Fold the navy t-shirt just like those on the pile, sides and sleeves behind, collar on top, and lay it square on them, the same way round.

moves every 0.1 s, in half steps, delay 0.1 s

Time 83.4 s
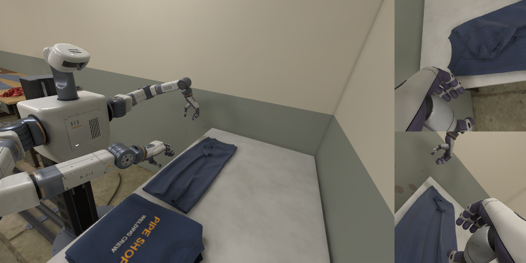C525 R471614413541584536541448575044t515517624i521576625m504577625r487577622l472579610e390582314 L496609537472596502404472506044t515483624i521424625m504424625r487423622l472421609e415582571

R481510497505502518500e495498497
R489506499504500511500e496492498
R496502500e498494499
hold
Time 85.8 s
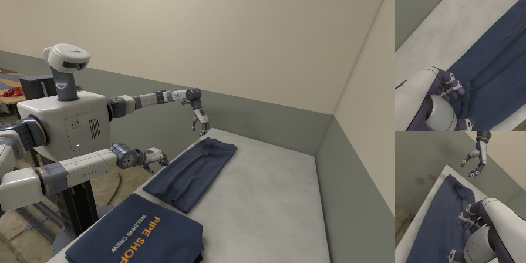C525 R464625412519594528552467578042t515519624i521575625m504575625r487576622l472578610e392579316 L511616490485598510425483564042t515482624i521425625m504425625r487424622l472422609e443585558

R496516500491498505500 L512518408495538496500t500499500e552508458
R496516500491500505500 L508518406496538494500t500500501e551508456
R496518500493500505500 L506520407496538494500i500501500m500501500
R497516501493498505500l500499500 L502520405496538494500
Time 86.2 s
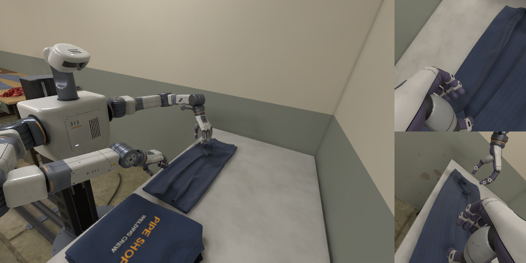C525 R463628412516596522553473580042t515519624i521575625m504575625r487575622l472578610e394578317 L513619472491599510443486581041t515481625i521425625m504425625r487425622l472423609e453586550

R498516499493498505500t500504500i500498500m500499500 L499520406495538496500
R497516501491498505500t500499500i500501500m500501500 L497520407495538497500t500499499
R497516501491498505500t500505500i500498500m500499500 L493522405494538499500
R497516501491498505500t499500500i500500501m500500501 L492522407494538499500
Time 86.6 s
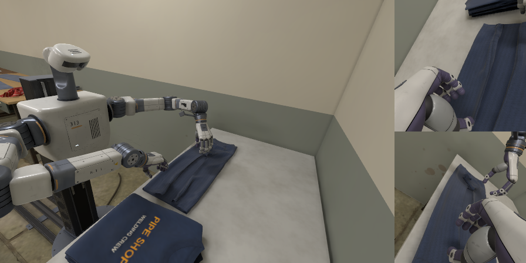C525 R462631412512598518552479582040t515520624i521575625m504575625r487575622l472577610e396577318 L513623454496599509465490593040t515481625i521426625m504426625r487425622l472423609e462589540

R497516501493498505500t500499500i500499500m500499500 L491524409496536500500
R497516501493498505500 L490524411496536500500
R497516501493498505500 L488524412496534500500e533514432
R496516500491500505500t500500501m500499500r500499500l500499500 L487524413496534500500r500501500l500501500e530514430
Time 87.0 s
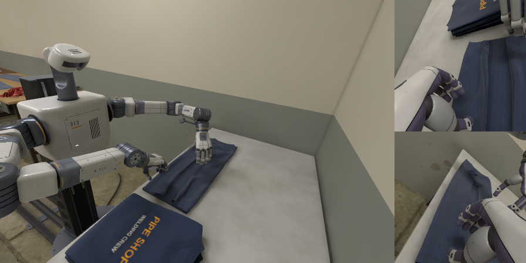C525 R462634412509599513552484584040t515520624i521574625m504575625r487575622l472577610e398577320 L511627438498600507486492599040t515481624i521426625m504426625r487425622l472423609e470593527

R497514501494500504500 L486522415496534500500t500495500i500502500m500501500e528510429
R497514501494498504500t500501500 L485524417496534500500t500500501i500500501m500499500
R498514499494498504500 L483524421496530500500i500500501m500500501
R498512499494498504500 L482522424496530500500t500502500i500499500
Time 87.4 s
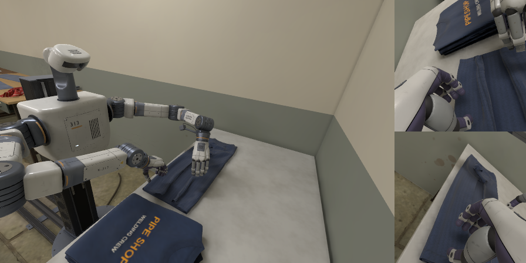C525 R461638412505600508552490585039t515520625i521574625m504574625r487575622l472576610e400576322 L508632420499600505512496599038t515479624i521426626m504426625r487426622l472424609e475595513

R497512501494500504500 L482522429496528498500m500501500
R497512501494500504500 L482520433496526498500
R497510501494500504500 L482520438497524501500
R497510501 L482518442497522501500i500501500
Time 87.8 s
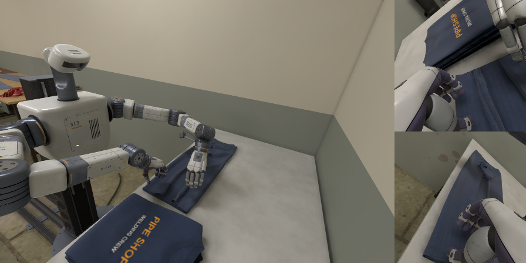C525 R460640412503600504552495586039t515520624i521574625m504574625r487575622l472576610e401576323 L504637406500600502530498596039t515480624i521426625m504427625r487426622l472424609e478598500

R497508501496498503500 L482518446497520501500
R498508499496498503500 L484516450498520499500
R500506500496498503500i500499500 L486514455498518499500e499502453
R500506500496500503500 L487512463498516499500e499496462
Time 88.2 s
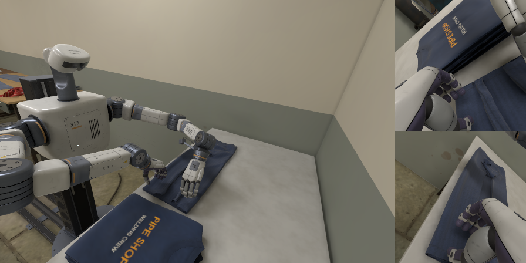C525 R460641412501600501551498586039t515520624i521574625m504574625r487575622l472576610e402576324 L501640396500600501543499590038t515480624i521427625m504427625r487426622l472424609e478601489

L486510469498512499500e498502468
R497504501 L488510474498510499500e498504472
L493506483
R500502500
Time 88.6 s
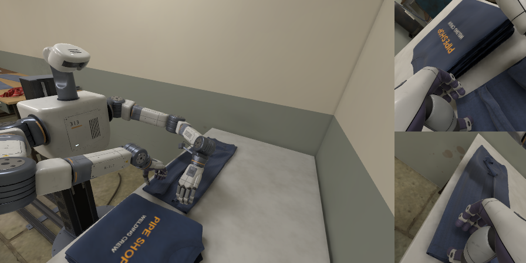C525 R460642412500600500551500586038t515520624i521573625m504574625r487575622l472576610e403575325 L498642390500600500550500587038t515480624i521427625m504427625r487426622l472424609e478601482

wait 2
L500500500
R500502500 L500502500
R500506500 L500508500
R500510500 L501512503
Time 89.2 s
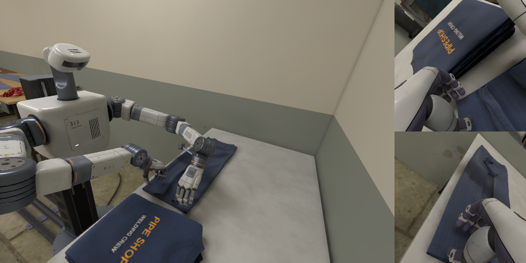C525 R460642412500600500551500586038t515520624i521573625m504574625r487575622l472576610e403576325 L498642389500600500550500587038t515480624i521427625m504427625r487426622l472424609e478601481

R501512503 L501514503499502502500
R501514503 L501512503
R502514501 L500512500
R500512500498498499500 L500512500
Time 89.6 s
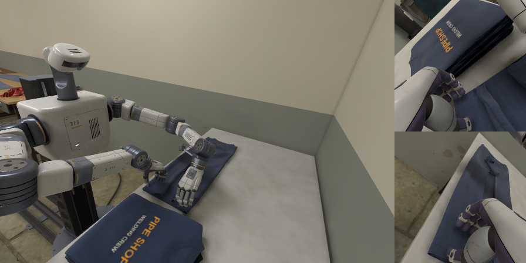C525 R460644412500600500551500586038t515520624i521573625m504574625r487575622l472576610e404577325 L498644390500600500551500586038t515480624i521427625m504427625r487426622l472424609e477602481

R500512500 L500514500
R502512501 L499514502
R502512501 L501514503
R502512501 L501512503
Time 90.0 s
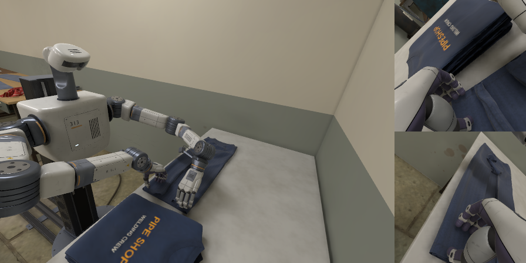C525 R460647412500600499550500587038t515520624i521573625m504574625r487575622l472576610e404578325 L498647390499600500551501586038t515480624i521427625m504427625r487426622l472424609e477604481

R500512500 L502512501
R502510501 L500510500
L500506500
R500502500
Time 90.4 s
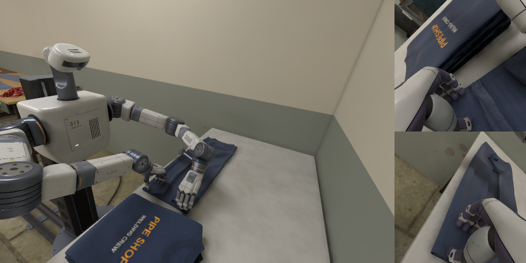C525 R460649412500600499550500587038t515520624i521573625m504574625r487575622l472576610e405579326 L499649390500600500551501586038t515480624i521427625m504427625r487426622l472424609e477605481

hold
hold
R500502500 L500502500
R500504500 L500504500
R500506500 L500506500
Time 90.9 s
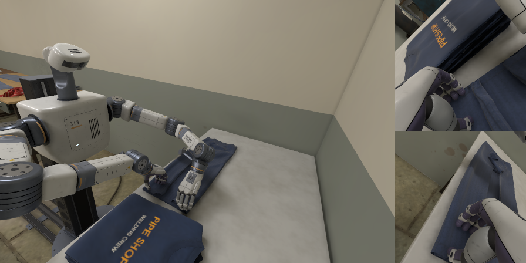C525 R460650412500600499550500587038t515520624i521573625m504574625r487575622l472576610e405580326 L498650390500600500551501586038t515480624i521427625m504427625r487426622l472424609e477605481

R500508500 L500508500
R500508500 L500508500
R500508500 L500508500
R500508500 L500508500
